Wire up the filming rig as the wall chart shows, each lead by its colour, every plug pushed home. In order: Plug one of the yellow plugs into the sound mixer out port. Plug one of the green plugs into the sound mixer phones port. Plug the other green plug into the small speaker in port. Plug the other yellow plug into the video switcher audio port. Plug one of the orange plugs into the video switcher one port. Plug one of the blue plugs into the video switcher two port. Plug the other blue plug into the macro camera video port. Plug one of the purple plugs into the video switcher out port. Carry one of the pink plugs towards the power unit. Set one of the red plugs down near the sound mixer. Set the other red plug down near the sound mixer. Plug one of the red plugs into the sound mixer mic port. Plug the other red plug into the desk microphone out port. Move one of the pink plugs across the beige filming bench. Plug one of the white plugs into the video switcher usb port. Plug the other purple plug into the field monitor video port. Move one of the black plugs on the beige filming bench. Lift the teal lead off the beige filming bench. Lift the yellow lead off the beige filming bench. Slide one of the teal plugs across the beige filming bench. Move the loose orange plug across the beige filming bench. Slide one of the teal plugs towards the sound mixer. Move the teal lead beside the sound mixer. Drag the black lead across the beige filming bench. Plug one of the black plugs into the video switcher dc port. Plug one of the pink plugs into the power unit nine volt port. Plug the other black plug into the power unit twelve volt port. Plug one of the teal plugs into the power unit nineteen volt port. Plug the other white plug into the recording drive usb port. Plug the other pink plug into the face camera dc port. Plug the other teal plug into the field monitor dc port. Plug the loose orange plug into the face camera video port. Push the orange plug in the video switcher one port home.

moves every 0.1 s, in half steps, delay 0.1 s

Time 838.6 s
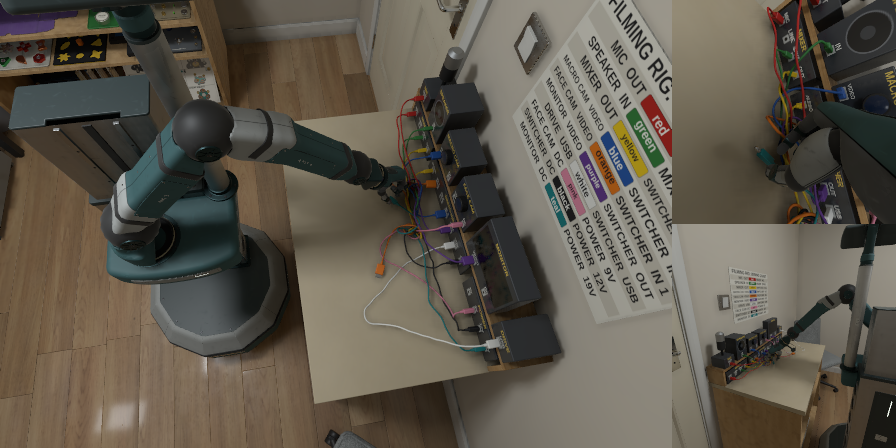C568 R550740370521594473578500563007t515531624i515563625m506544574e453632346

R504520500t500509498i501492498m500500497
Rt499494502i498507502m500500502
Rt500492502i498509502m500500502
Rt500492502i498509502m500500502
Rt500496501m500500502
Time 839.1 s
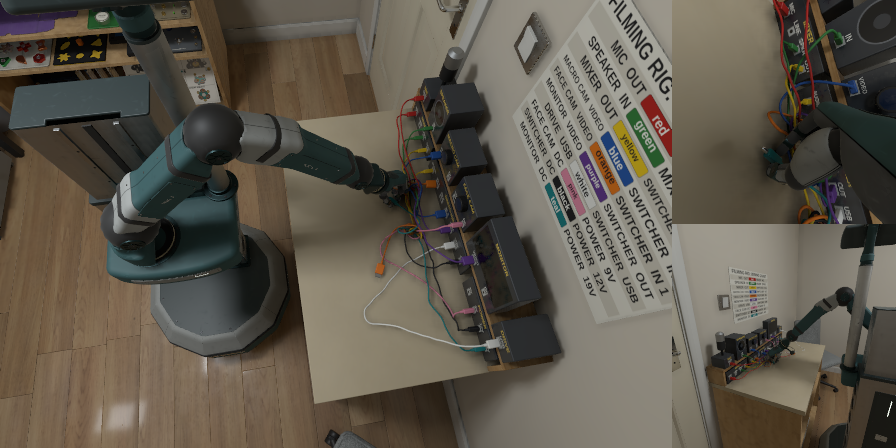C568 R551744370521594473578500562008t515531624i515563625m506544573e456635347

hold
hold
Rt501507500i501495500
Ri501494500
Rt501508500i501493500
Rt500507499i501493499
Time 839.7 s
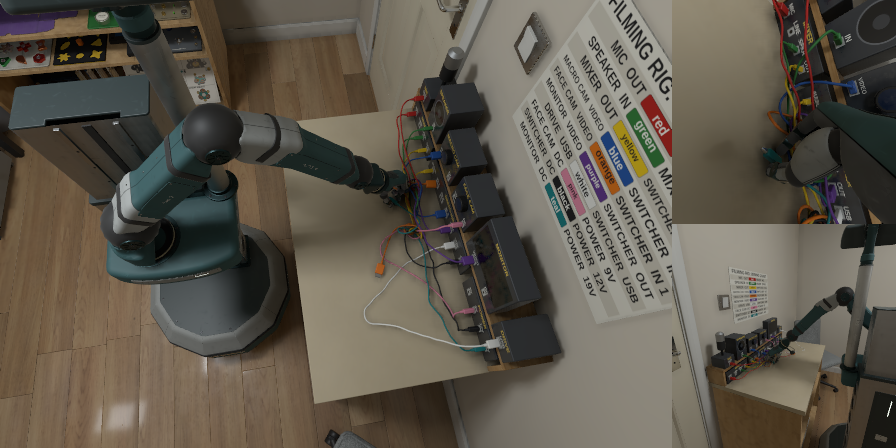C568 R551744370521594473578500562005t515533625i515562626m506544575e456635347

Rt500506499i501493499
Rt500502499i500497499
Rt501509497i502490497m500500498
Rt502517494i503482494m500500497
Rt502522491i504478491m500500497
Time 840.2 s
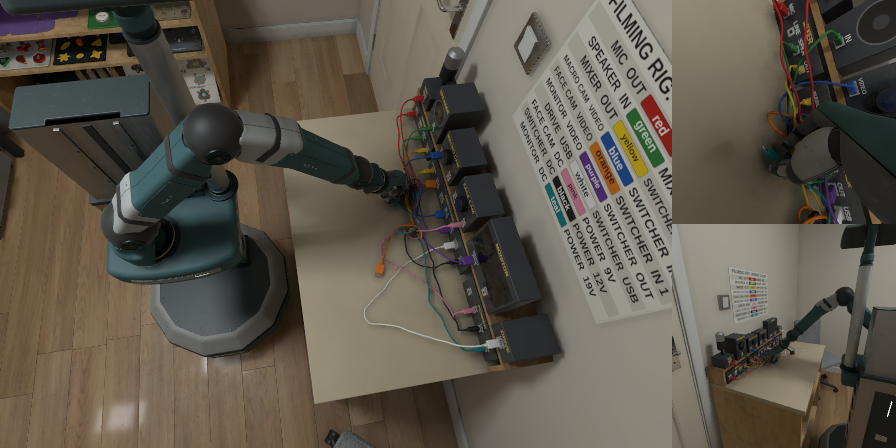C568 R551744370521594473578500562000t515537624i516559626m506544574e456635347

Rm500500497
Rm500500497
Rm500500497
Rm500500497
hold
R495498497m500500497
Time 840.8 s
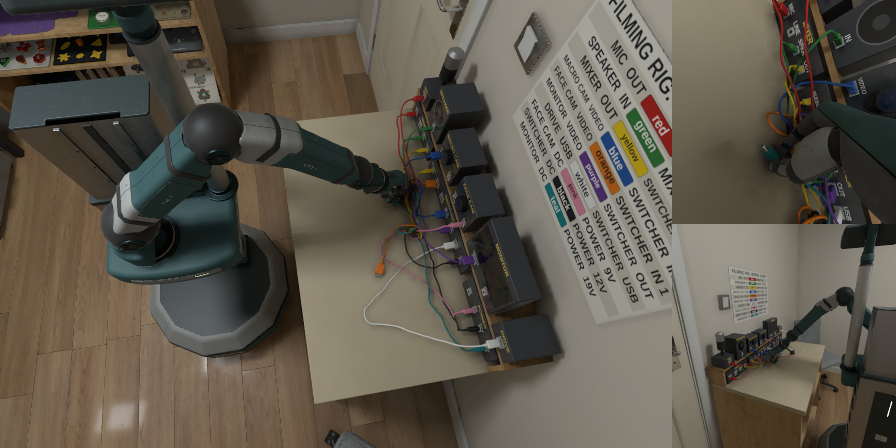C568 R551744370521594473578500562000t515538624i516558626m507544568e456635347

R488488493
R480482491t502517494i503481493m500500497
R477484489t502511497i502488496m500500497
R480492491t501509497i501490496
Rm500501498
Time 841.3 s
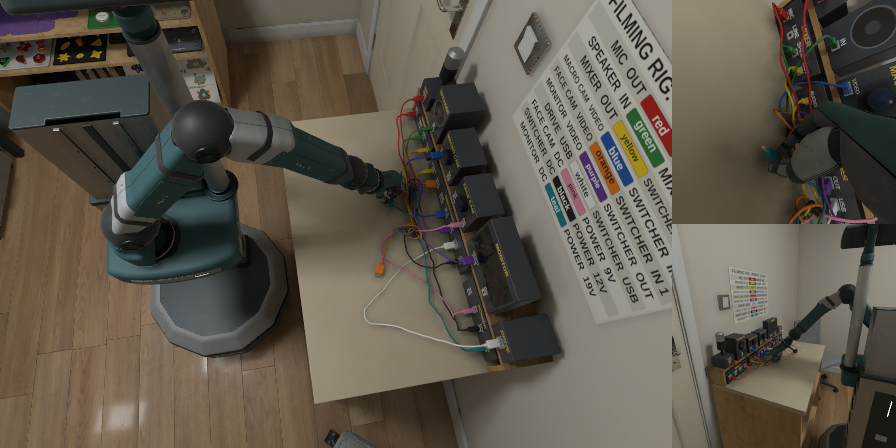C568 R547741368521594473578500562000t515538624i516558626m507544564e452632346

hold
hold
hold
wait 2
R498500496511516504500
R494502494524532510500
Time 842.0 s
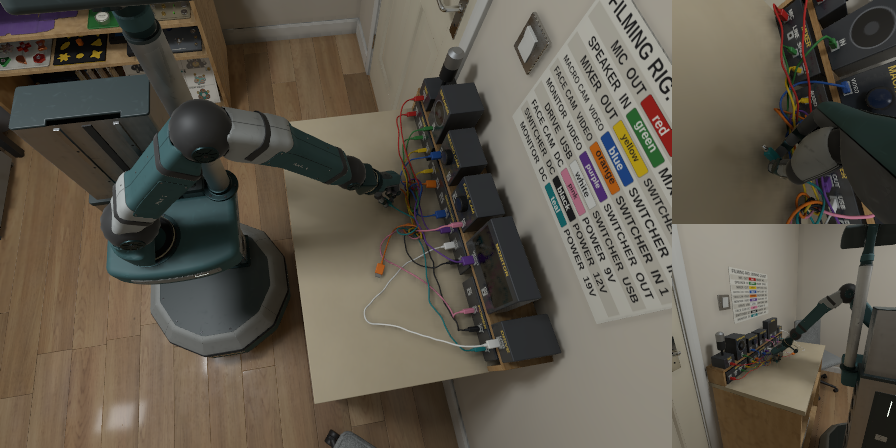C568 R546741368521594473578500562000t515537624i516558625m507545563e452631345

R491504492533546515500
R486506492537552517500
R486508492539556516500
R486508492541558513500
R487508495542558508500
